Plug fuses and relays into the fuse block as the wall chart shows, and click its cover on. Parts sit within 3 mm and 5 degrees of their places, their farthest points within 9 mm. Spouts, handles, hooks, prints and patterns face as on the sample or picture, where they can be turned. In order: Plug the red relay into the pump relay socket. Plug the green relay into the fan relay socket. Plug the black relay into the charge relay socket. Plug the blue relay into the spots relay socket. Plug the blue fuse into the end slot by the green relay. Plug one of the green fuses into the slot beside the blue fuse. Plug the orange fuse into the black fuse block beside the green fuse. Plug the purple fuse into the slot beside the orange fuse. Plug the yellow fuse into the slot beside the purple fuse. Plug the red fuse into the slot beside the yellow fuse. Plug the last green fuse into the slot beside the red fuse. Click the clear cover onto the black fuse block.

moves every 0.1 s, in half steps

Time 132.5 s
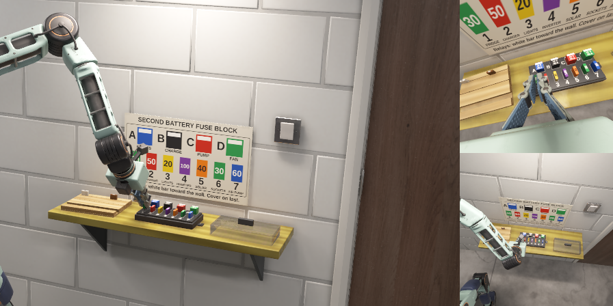C514 R442644669523571567595500468005e385528662

R498516500
R500522502498498502500
R500530502
R498532502
R498532502
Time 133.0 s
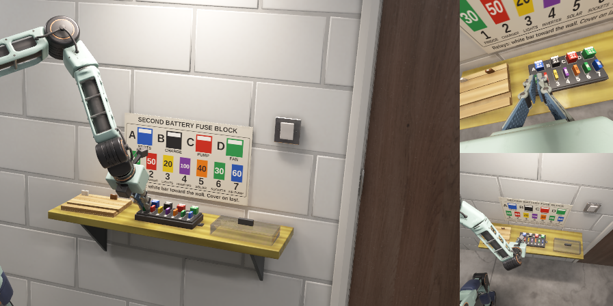C514 R442646669522570568595500469005e386530662

R498536502
hold
R498526502
R498514502
R500504502
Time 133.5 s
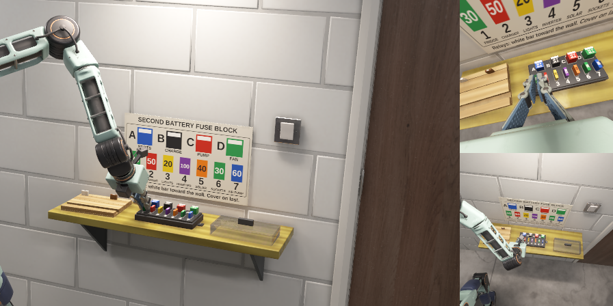C514 R442646669522570567595500469005e386530662

R500498502
R498496502
hold
hold
R500500500500500500500
hold
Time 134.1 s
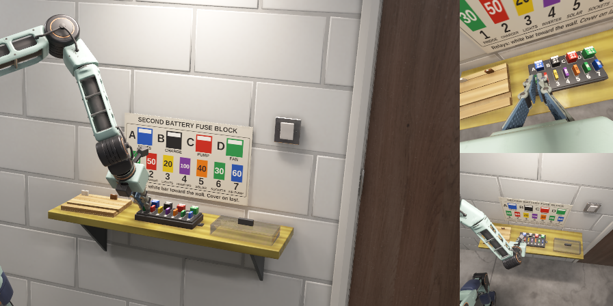C514 R442646670522571566595500468005e385529663

hold
hold
R500500500500500500510
R500500500500500500505
hold
hold
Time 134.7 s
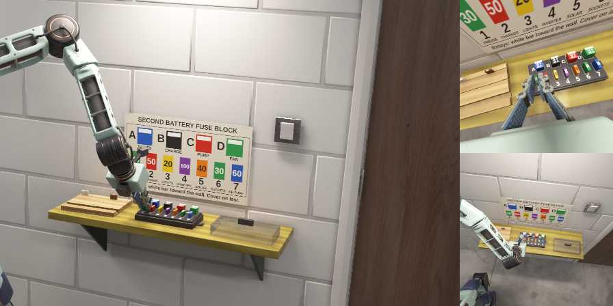C514 R442646670522571566595500468011e385529663

R500494500
R498478500
R498464500
R502456500
R506458499500502500519
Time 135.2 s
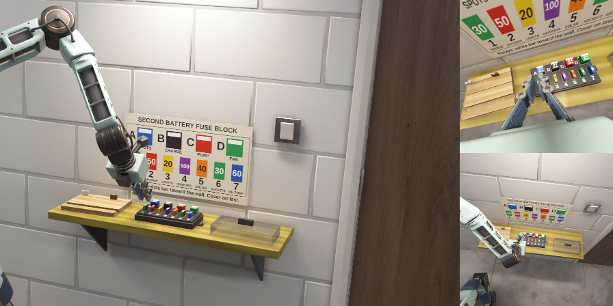C514 R442637669523571566595499468011e383523662

R517464496502510500500
R529474493502518500500
R546488487500528500500
R554496486500534498500
R558500484500536498500
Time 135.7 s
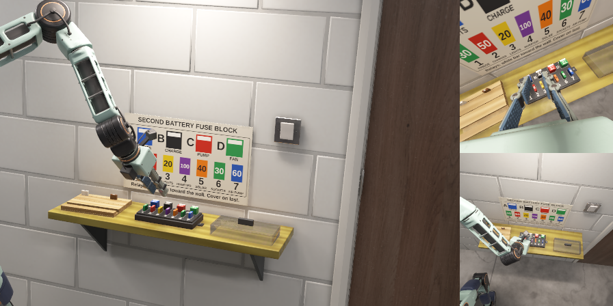C514 R453633666538571560585499447030e380519662

R558500484500536498500
R556500484500538498500
R556500484500538498500
R558500484500538498500
R558502484500538498500
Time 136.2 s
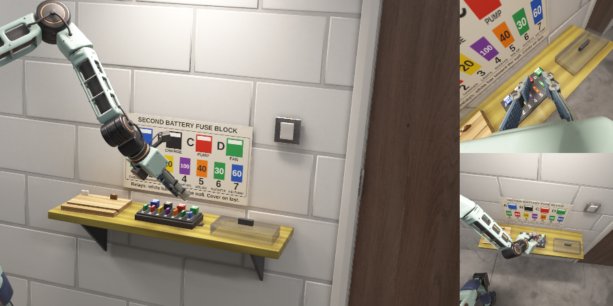C514 R469633662557570543561499421030e379520664

R556500484500536498500
R556500482500538498500
R556500484500538498500
R556502484500536498500
R556500484498538498500
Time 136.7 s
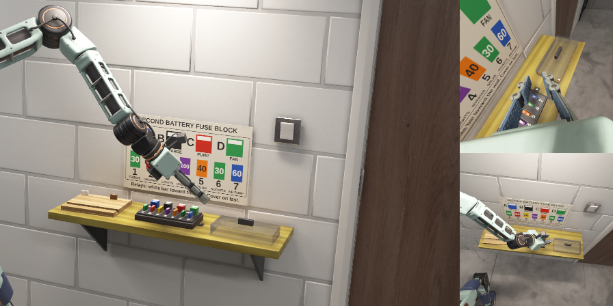C514 R485633657569569521531499405030e379523667

R556500482498538498500
R556500484500536498500
R556500482500538498500
R556500482500538498500
R556500484500536498500
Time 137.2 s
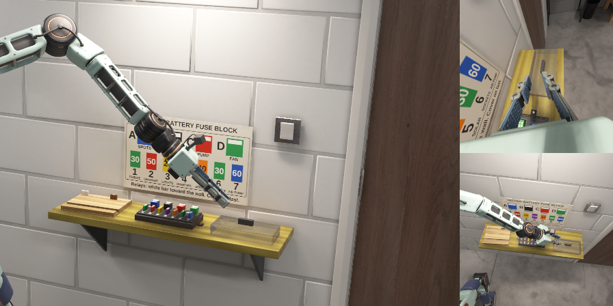C514 R500633652573568496496499400030e382529668

R558502482500536498500
R554502484500536498500
R548504485500532498500
R537512488500526498500
R521526490500516498500
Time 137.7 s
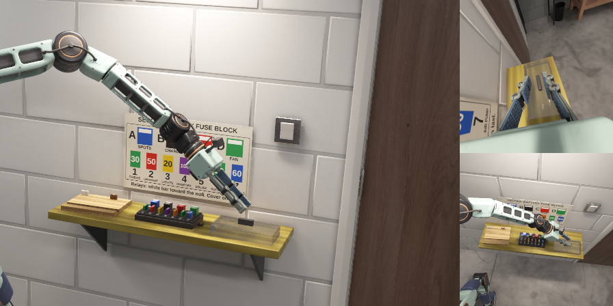C514 R513635648570567475467499406030e390539661

R508528497
R502514500500500500500
hold
hold
hold
R498512498
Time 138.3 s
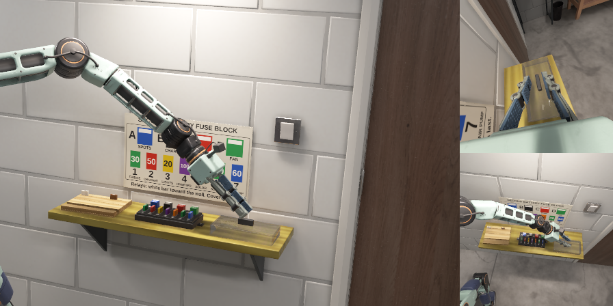C514 R513638648570567474466499406030e391543661

R498522498
R498528500
R500522500
R500514500
hold
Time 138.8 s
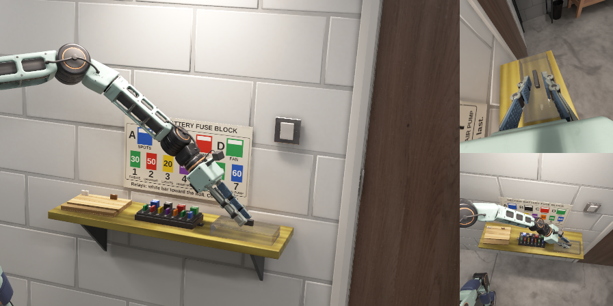C514 R513644647570567474466499406030e391547662

hold
R500500500500500500470
hold
hold
hold
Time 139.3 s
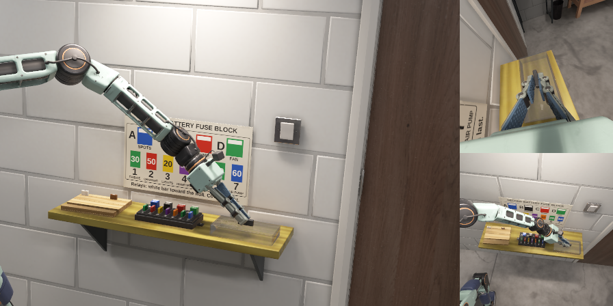C514 R513644648570567474466499406010e391547662

hold
hold
hold
hold
R500488500
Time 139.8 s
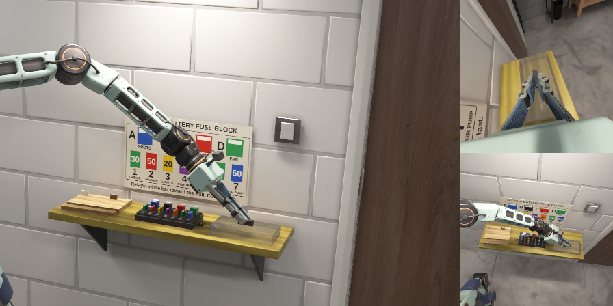C514 R513644648570567474466499406009e391547662

R500472500
R500452500
R496438500
R481432508
R460436518
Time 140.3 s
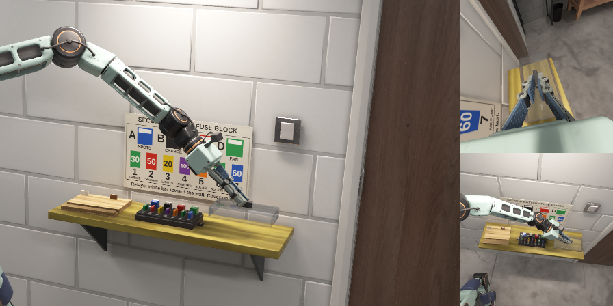C514 R510629649570567475466500406009e389536662

R433460529
R414488537498498500500
R405500540
R403500540
R403500540
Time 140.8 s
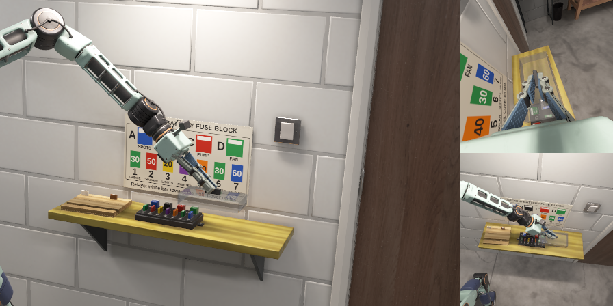C514 R486625659571567476468499405009e370525678

R403502540
R405502538500500500500
R412500537
R422502532
R439508526500500502500
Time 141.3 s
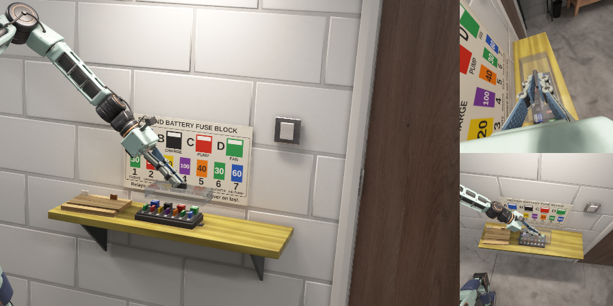C514 R463626669571567476468500405009e347523692

R458518516
R477524510
R489532505
R496534502
R500530500
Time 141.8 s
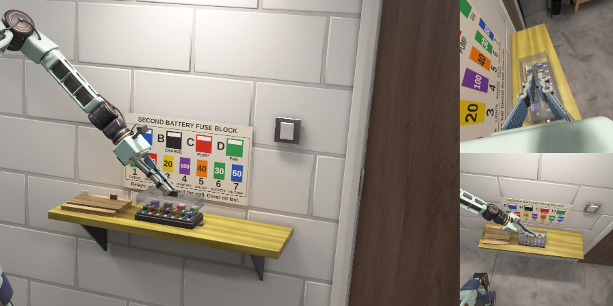C514 R458633671570567476468500405009e342528696

R500526500
R500514500
hold
hold
hold
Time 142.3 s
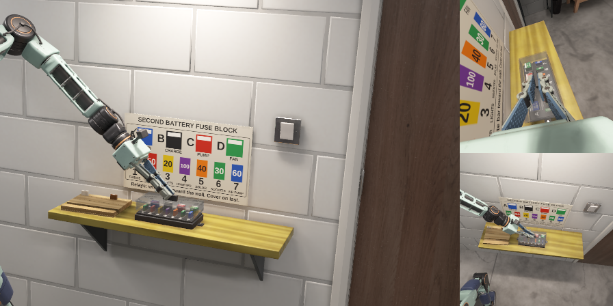C514 R458636671570567476468500405009e343532697

R498504500
R498508500
R498508500
R500506500
R500506500
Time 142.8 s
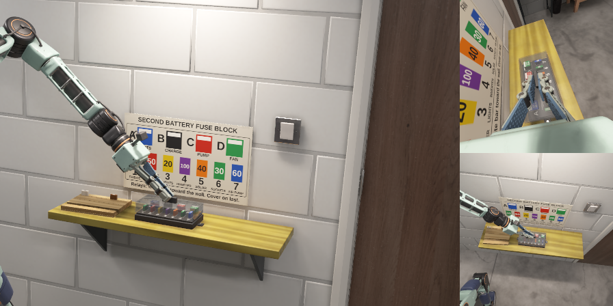C514 R458638671570567476468500405009e342533698

R500508500
R500506500
R500506500
R498514500
R498524500
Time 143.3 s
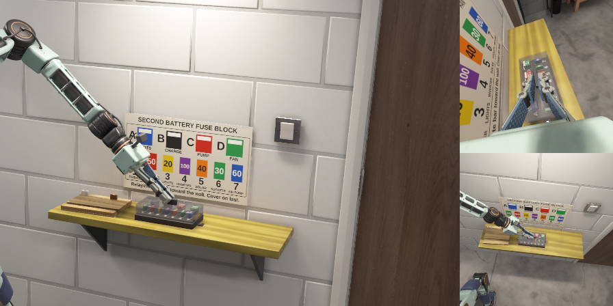C514 R458639671571567476468500405009e342535698

R498528500
R498534500
R498538500
hold
R498526500
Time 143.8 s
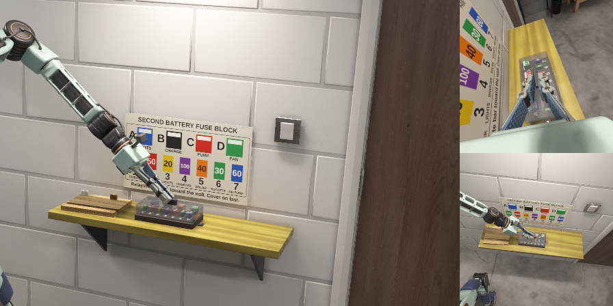C514 R458639671571566476468500405009e343536699

R498514500
R498504500
R500496500
R500494500
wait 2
R500498500500500500500
hold
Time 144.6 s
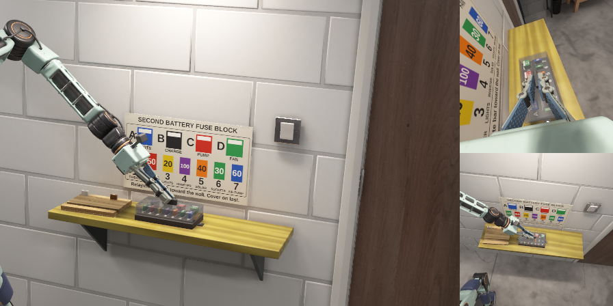C514 R458639671571567476468500405009e342536699

hold
hold
R500500500500500500521
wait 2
R498502500
hold
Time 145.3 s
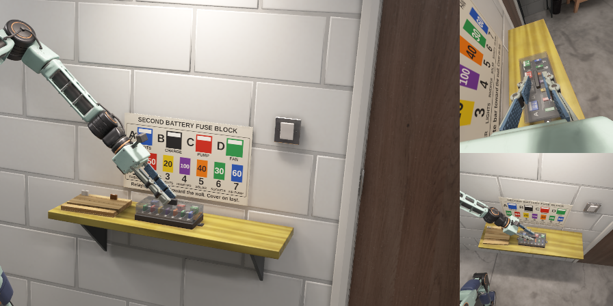C514 R458639671571567476468500405030e342535699

hold
R500494500
R500480500
R498460498500500500540
R496440496
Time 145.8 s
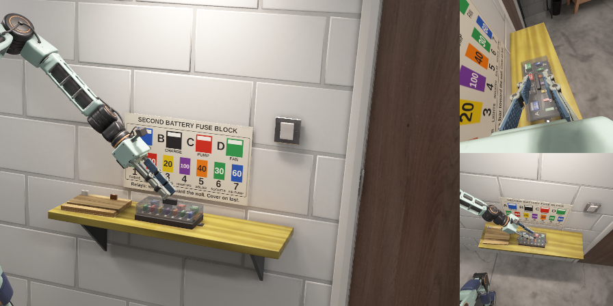C514 R458633670571567476468500405036e341531697

R487428487
R471428467
R461434452
R457444449
R463456454498500500500
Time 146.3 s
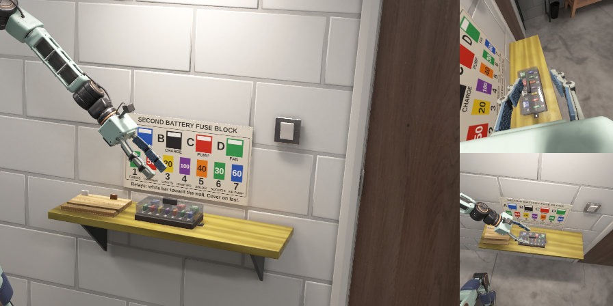C514 R448615660571567477469500405070e333514691

R473470467
R484480480
hold
R500498498
hold
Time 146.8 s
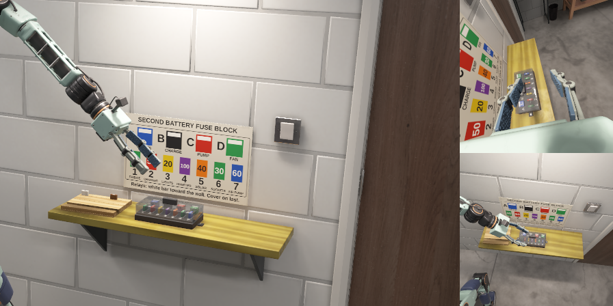C514 R445612656571567476468500405070e329510689

hold
hold
hold
hold
hold
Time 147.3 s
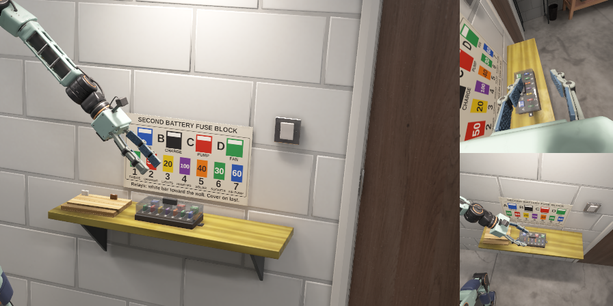C514 R445612656571567476468499405070e329510689

hold
hold
hold
hold
hold
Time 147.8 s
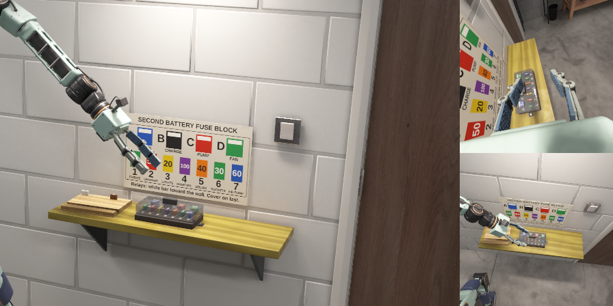C514 R445612656571567476468499405070e329510689

done
